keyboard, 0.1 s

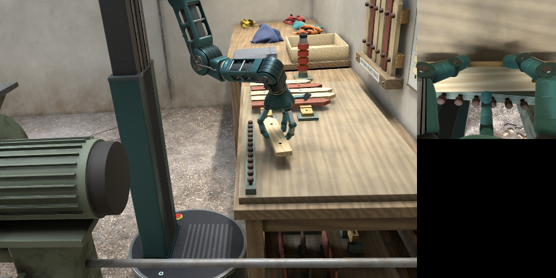R 191 555 1220, 1 100 -1, -48 0 -88, 60, tips 0 -35 151, 31 18 151, -38 22 153. Base. Camera 1401, -4 42 91, 100 9 0

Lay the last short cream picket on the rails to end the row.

> d21 r6 w6 q6 x17
